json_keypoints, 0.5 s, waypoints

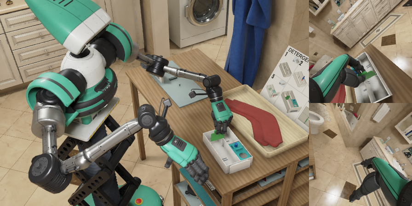R 535 -278 389, 0 0 -100, 100 0 0, 96, tips 15 -12 123, 21 106 124, 4 106 125, -13 107 122, -28 104 102. L 515 198 120, 1 0 -100, -69 73 -1, 4, tips 15 -36 124, 24 -54 126, 6 -55 125, -10 -42 56, -22 -42 51. Base. Camera 774 -922 1196, -35 70 -62, 91 40 -7
{"right": {"points": [535.4, -278.4, 508.8, 477.1, -278.4, 389.0, 593.1, -278.5, 388.6], "thumb": [15.0, -12.0, 123.1], "index": [21.1, 105.6, 124.2], "middle": [4.0, 106.3, 125.3], "ring": [-12.5, 106.7, 121.6], "little": [-28.1, 104.4, 102.2]}, "left": {"points": [513.8, 198.2, 240.2, 506.5, 206.5, 120.2, 522.7, 189.3, 120.3], "thumb": [15.1, -35.6, 124.0], "index": [24.3, -53.5, 125.6], "middle": [6.0, -54.7, 125.2], "ring": [-10.4, -42.1, 55.9], "little": [-22.1, -42.2, 50.8]}, "base": [0.0, 0.0, 0.000]}

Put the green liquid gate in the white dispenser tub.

{"right": {"points": [535.5, -278.4, 508.8, 477.1, -278.4, 389.0, 593.1, -278.5, 388.6]}, "left": {"points": [514.2, 200.1, 225.3, 507.9, 205.4, 105.2, 522.5, 191.2, 105.5], "thumb": [16.8, -46.5, 120.8], "index": [22.7, -48.3, 123.5], "middle": [6.3, -50.1, 123.3], "ring": [-10.6, -42.3, 55.8], "little": [-21.5, -41.3, 51.2]}}
